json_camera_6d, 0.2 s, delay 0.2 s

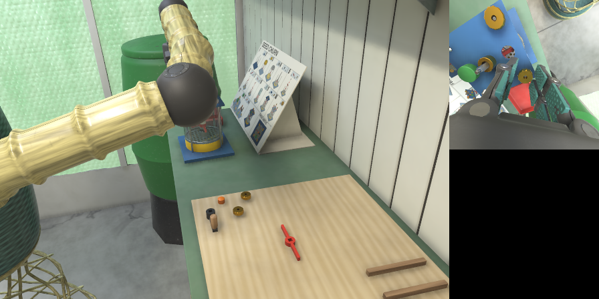R -132 -190 1136, 6 88 47, -87 -19 46, 32. Base. Camera 555, -6 -88 -47
{"arm": {"position": [-0.132, -0.190, 1.136], "rotation": [-0.489, 0.440, -0.753, -0.870, -0.186, 0.456], "gripper": 0.032}, "base": [0.000, 0.000, 0.000]}

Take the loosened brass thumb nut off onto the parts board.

{"arm": {"position": [-0.133, -0.191, 1.136], "rotation": [-0.932, 0.222, -0.288, -0.358, -0.425, 0.831], "gripper": 0.032}, "base": [0.000, 0.000, 0.001]}
